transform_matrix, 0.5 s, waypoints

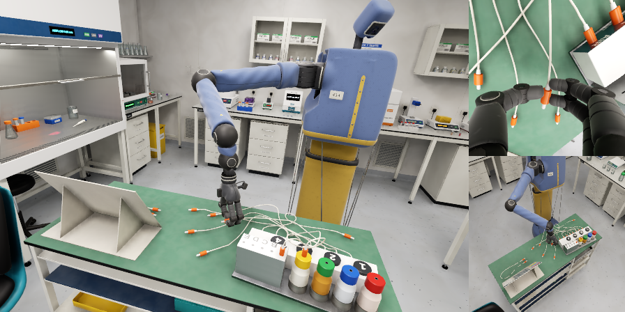R 771 -357 76, 8 11 -99, 64 76 14, 6, tips 0 -16 158, 15 12 160, -15 14 160. Base. Camera 1560 -60 718, -86 -32 -38, -38 92 6
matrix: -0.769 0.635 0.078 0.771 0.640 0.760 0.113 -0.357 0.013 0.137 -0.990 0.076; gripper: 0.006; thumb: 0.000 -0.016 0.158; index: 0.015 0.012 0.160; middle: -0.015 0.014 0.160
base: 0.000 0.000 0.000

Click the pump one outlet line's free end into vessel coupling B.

matrix: -0.473 0.815 0.334 0.804 0.844 0.311 0.437 -0.300 0.253 0.489 -0.835 0.128; gripper: 0.000; thumb: 0.000 -0.001 0.149; index: 0.015 0.000 0.153; middle: -0.015 0.001 0.153
base: 0.000 0.000 0.001
